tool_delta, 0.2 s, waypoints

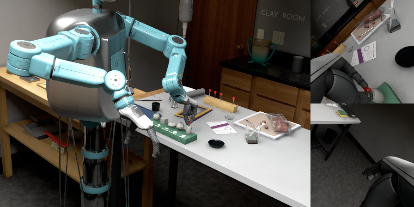R -18 607 1218, 0 100 1, 81 0 -58, 96, tips 15 -12 123, 21 106 124, 4 106 125. L 184 739 1760, 3 100 1, -72 2 -70, 2, tips 15 -35 124, 16 -59 126, 7 -44 72. Base. Camera 829, 1 35 94, 100 -4 0

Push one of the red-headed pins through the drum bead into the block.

R500500499500500499500 L500500500499501500501t500502500i500499500m500500502 B500500500
